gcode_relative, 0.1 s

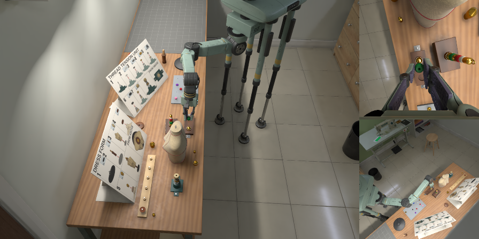R 843 223 117, 12 9 -99, 57 -82 0, 20. Base. Camera 1595 1052 1360, -42 -51 -75, -76 66 -2

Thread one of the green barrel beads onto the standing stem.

G91 G1 X0.1 Y0.1 Z-2.7 A0.0 B0.0 C0.0 S15.0
